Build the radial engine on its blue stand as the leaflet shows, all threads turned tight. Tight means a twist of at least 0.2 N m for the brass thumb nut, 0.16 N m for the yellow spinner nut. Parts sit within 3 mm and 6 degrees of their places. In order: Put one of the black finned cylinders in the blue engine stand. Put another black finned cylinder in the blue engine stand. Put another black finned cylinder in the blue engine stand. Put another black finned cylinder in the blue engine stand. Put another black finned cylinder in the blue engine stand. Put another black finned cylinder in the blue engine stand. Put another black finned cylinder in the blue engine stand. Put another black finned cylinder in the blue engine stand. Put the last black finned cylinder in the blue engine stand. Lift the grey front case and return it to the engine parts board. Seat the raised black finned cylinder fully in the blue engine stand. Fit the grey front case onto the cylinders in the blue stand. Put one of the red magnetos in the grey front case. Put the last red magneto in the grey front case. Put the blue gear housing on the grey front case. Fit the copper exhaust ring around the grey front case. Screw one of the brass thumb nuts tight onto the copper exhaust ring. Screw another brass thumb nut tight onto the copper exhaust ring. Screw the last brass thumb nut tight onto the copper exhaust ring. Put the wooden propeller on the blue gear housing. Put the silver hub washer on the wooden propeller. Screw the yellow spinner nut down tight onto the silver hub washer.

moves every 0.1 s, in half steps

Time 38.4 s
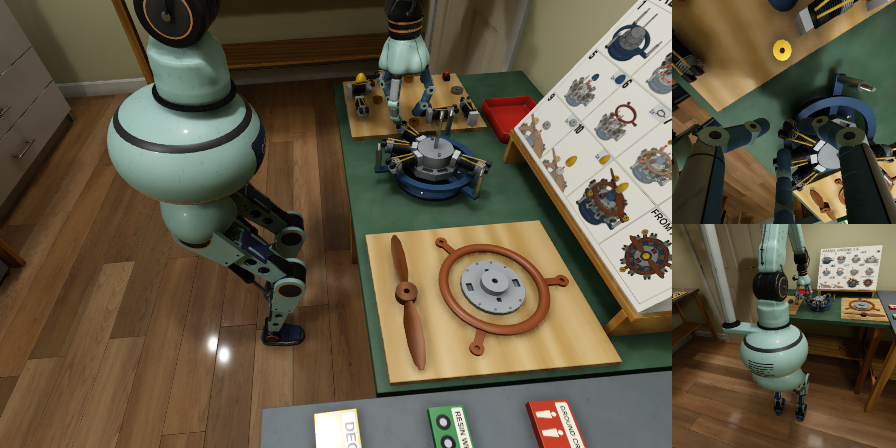C548 R531612431506600493556491418039t500473646i524514647m476514647e476478439

R477500599503492503500
R475500607504492504500
R474500614504490504500
R474500614504490504500
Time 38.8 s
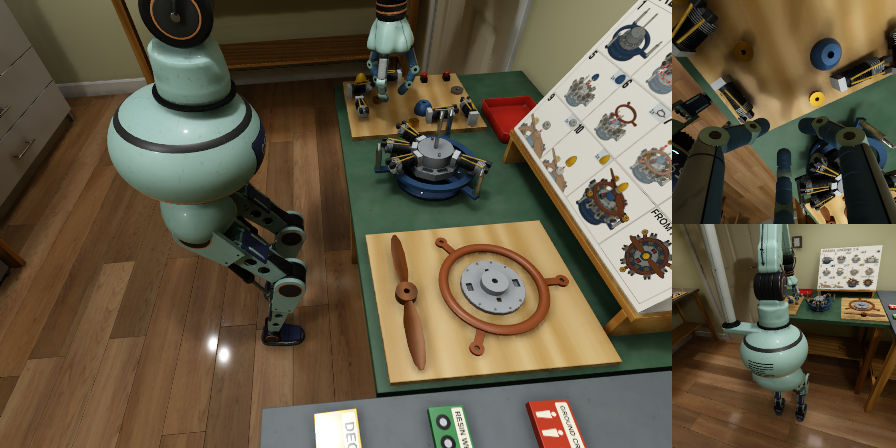C548 R526611454504600495561494421039t500473646i524514647m476514647e474477447

R474502614506490505500
R475504613506492505500
R476512606506492503500
R479524594506492503500
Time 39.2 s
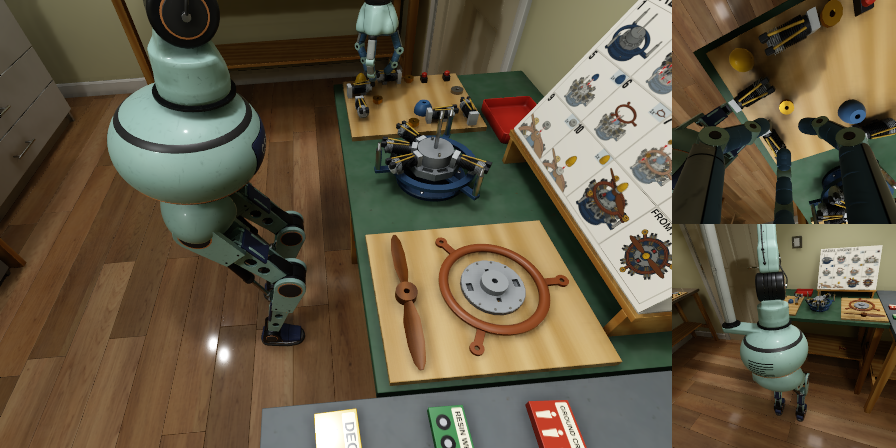C548 R520613479501600498567497426039t500473646i524514647m476514647e474479456

R487536564506494503500
R493540534
R496528513
hold
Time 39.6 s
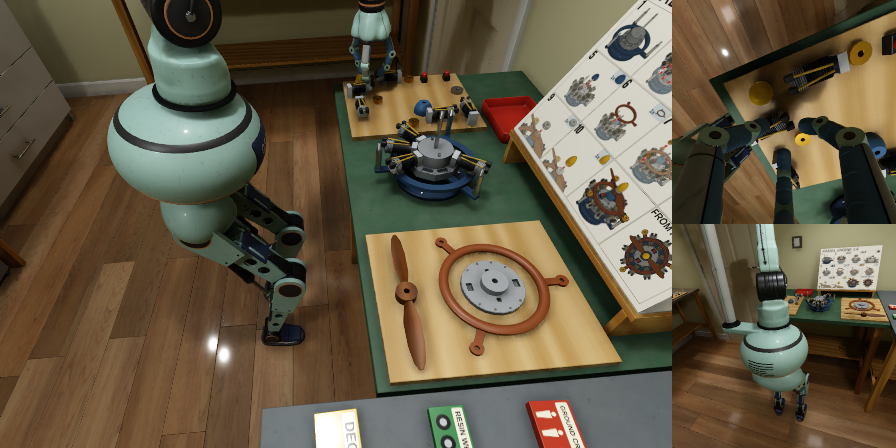C548 R518620488500600500569500427039t500473646i524514647m476514647e479483462

hold
hold
R500508503
R499518504500502500500
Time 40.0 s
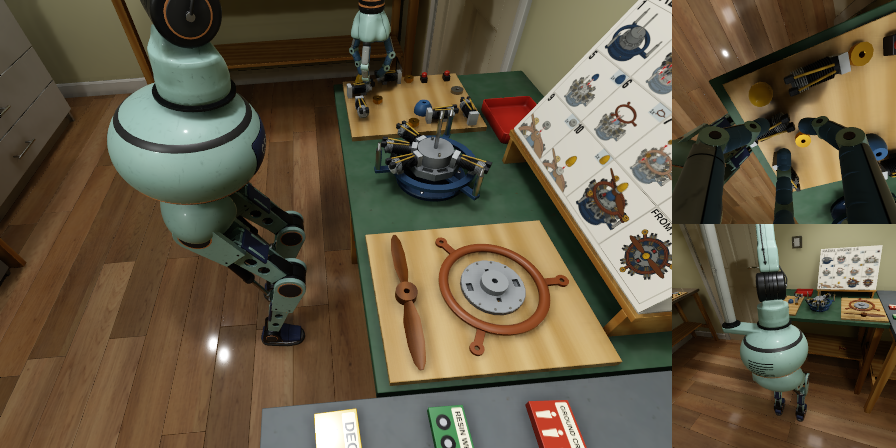C548 R518621488500600500569500427039t500473646i524514647m476514647e479484462

R500530503
R500538500t500505500i495497500m505497500
R499534499
R496522499i495497500m505497500
